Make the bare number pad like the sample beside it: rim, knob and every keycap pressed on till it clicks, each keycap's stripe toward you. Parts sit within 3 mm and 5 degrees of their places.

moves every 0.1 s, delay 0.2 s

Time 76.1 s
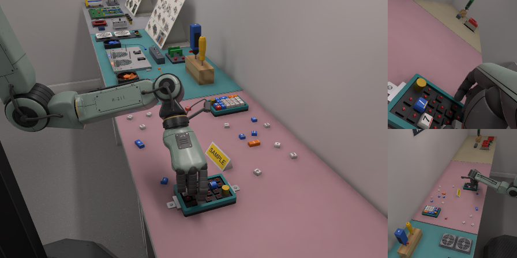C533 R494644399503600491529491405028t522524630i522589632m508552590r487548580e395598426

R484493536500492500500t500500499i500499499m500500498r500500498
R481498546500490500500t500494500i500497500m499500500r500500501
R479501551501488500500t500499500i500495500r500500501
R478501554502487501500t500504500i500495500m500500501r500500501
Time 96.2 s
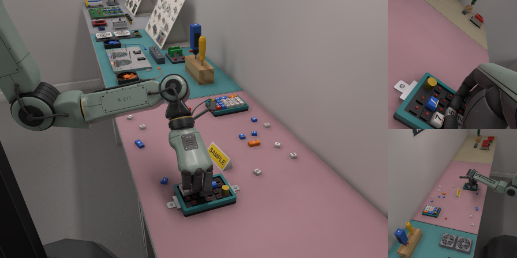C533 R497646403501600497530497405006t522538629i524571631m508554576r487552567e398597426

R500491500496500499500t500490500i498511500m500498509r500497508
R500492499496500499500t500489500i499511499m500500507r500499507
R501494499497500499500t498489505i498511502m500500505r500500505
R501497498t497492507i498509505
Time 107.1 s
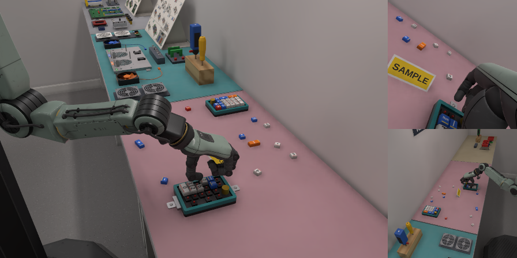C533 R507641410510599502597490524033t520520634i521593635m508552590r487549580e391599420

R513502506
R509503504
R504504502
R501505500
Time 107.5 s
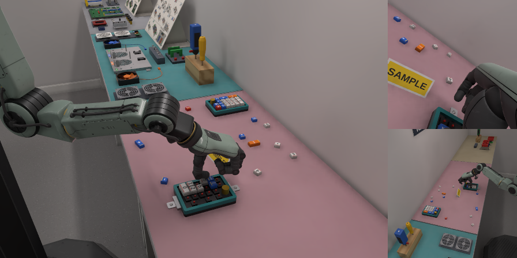C533 R512643413510600502597490524033t520520633i521592635m508552590r487549580e395598420

R500510500
R500516500
R501515500t501499502
hold
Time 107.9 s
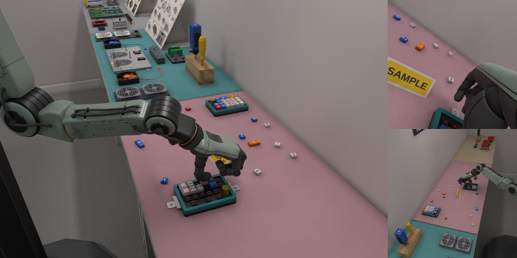C533 R512644413510599502597490523032t520521631i521592635m508552590r487549580e396598419

hold
R502502501501500499500t501497504
R501491501t501497505
R501485500t501497504
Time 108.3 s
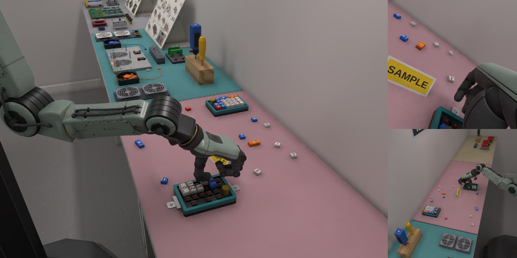C533 R512644413509600502597491523032t520521632i521592635m508552590r487549580e396598419

R500483500t500500501
R499488500t500501499
hold
Rt499501498
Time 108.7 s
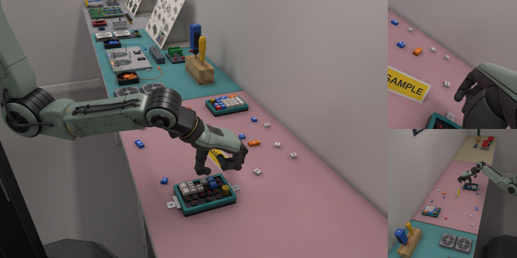C533 R512638413510599502597490523034t521519635i521592635m508552590r487549580e396598419

hold
hold
B507500500
B520500500
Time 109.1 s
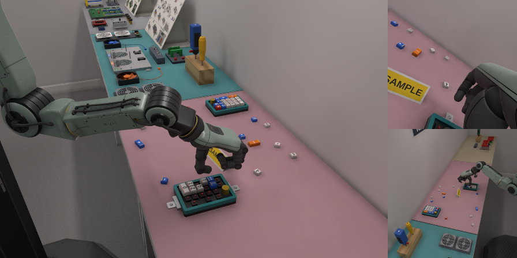C533 R513638413510599502597490523033t520520633i521592635m508552590r487549580e396598419

B533500500
B543500500
B549500500
B551500500
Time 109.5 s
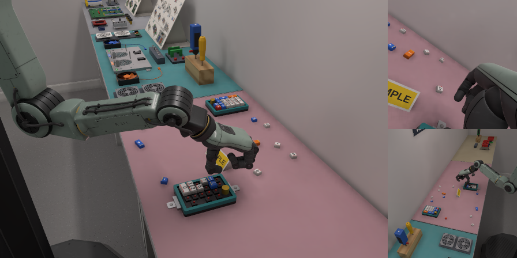C533 R525638411511599502597489523033t520520633i521592635m508552590r487549580e409598418

B548500500
B542500500
B533500500
B521500500
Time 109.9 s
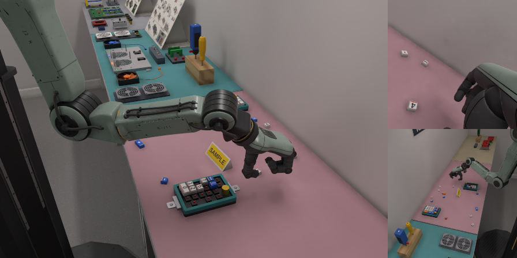C533 R547638408510599502597490523033t520520633i521592635m508552590r487549580e430598414

hold
hold
R497498502500499500500 B500500500
R499501512500494500500t501503495i501497495
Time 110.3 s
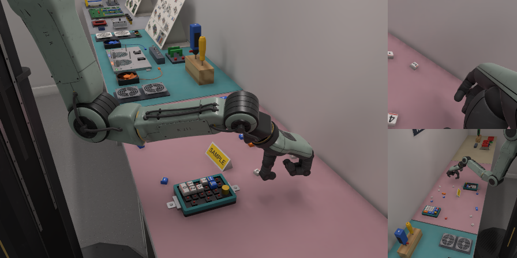C533 R552638407510599502597490523033t520520633i521592635m508552590r487549580e436598414

R502504525500488500500t502507495i502493495
R501504540500481501500t502510496i502491496
R498500552499475501500t501510499i501491499
R497499559499471501500i500495500
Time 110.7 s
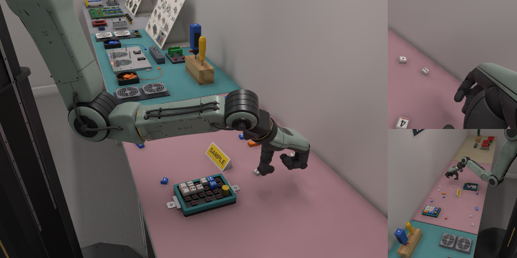C533 R553639418509600504591490540024t522526629i522586630m508552590r487549580e438597414

R498499563500469501500t500497501i500499500
R499500563500469502500t500497499i500496499m500500498r500500499
R500500563500469502500t500498500i500498500m500501500r500499500
R499500564500469501500t500504499
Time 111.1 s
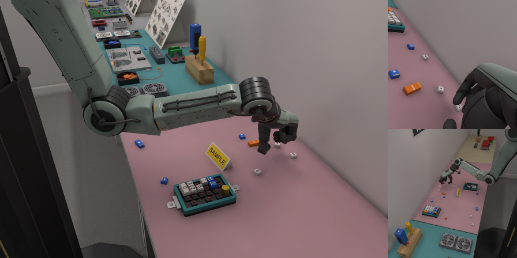C533 R552639445505600505564493577019t522529629i523581630m508552589r487549580e448594418

R498500564500469501500t500504500r500500501
R498503561500471501500t500501499i500498499r500501500
R499507557500472500500t500500501i500501500
R499509551500475500500t500499500i500499500
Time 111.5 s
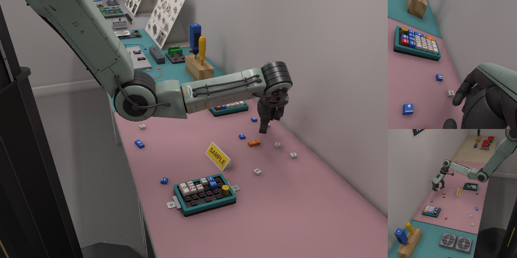C533 R551639473501600505523495597015t522532628i523579630m508553589r487548580e464587426

R499510543500479500500t500502500i500498500m500499499r500500499
R498510536500483500500i500501500m500499500r500499500
R499508527500487500500t500501500i500501500
R500506518500491500500r500500501
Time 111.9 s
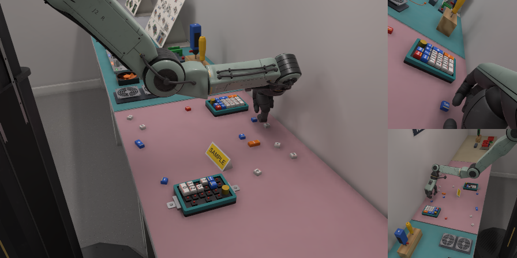C533 R551644493499600504489496599013t522533628i523578630m508552589r487549579e478576437

R500503508
hold
hold
hold
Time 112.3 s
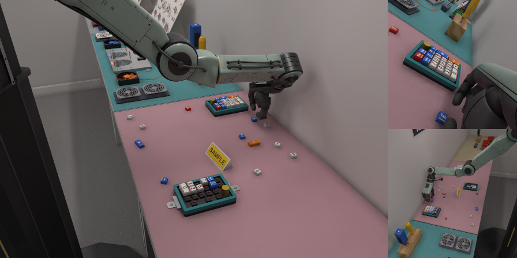C533 R551646498499600503481497598014t522533629i523579630m508552589r487549580e482572440

R498504500t500503500i500498500
R497508499t500505500i500495500
R497511499
R498511499t500501500i500499500r500500499
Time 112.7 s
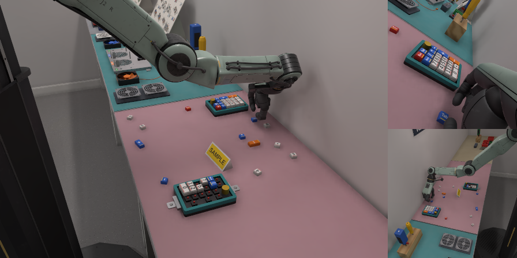C533 R550647497499600504481496598010t522535629i523577630m508552589r487549580e482572440

R499508500t500502499i500498499m500500497r500500497
R500505500t500499500i500499500m500501500r500499500
Rt500498500i500499500r500500501
Rt500501499i500497499m499500500r500500499
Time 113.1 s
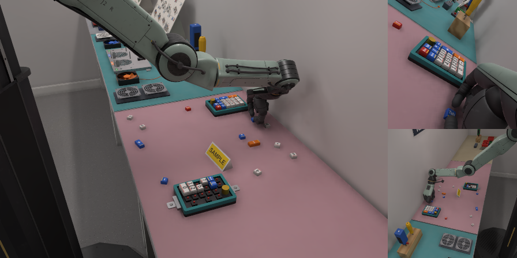C533 R550651497499600504481496598006t522538628i524574630m508552588r487548578e483572440

Rt500499500i500500501m500500501r500501500
Rt500502500i500498500m499500500
Ri500500501m500500501r500500501
Rt500504500i500496500
Rt500504500i501495500
Rt500504500
Rt500499500i500499499
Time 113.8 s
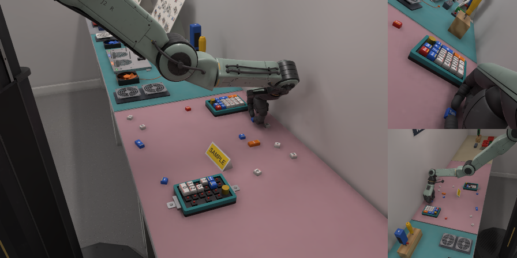C533 R550651497499600504481496598004t522539628i524572631m508552589r487549579e483572440

Rt500502499i500497498m500500499r500500499
Rt501504498i501495497m500500496r500500496
Rt501506497
Rm500500496r500500496
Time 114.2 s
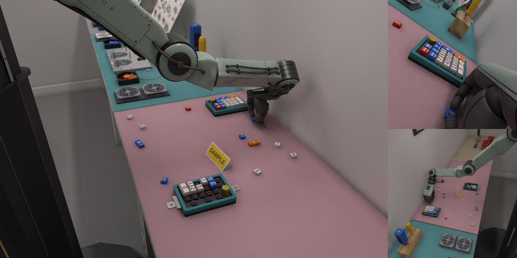C533 R550651497499600504481496598003t522539629i524571631m508552589r487549579e483572440

R499495500i501494497m500500496r500500497
R499490499m500500496r500500497
R497485493500503499500m500500496r500501497
R495481487500506499500
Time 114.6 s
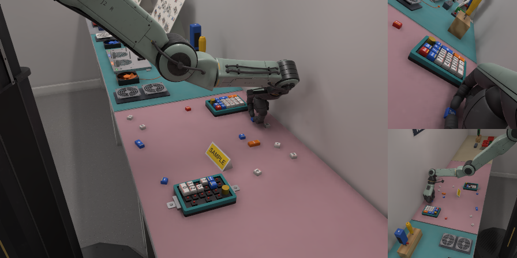C533 R550650497499600504481496598003t523539628i525571631m508552583r487549574e481573440

R493480483500508500500m500500496r500501497
R491485477499511501500
R488490471499513501500m500501497r500501497
R487492467499515500500
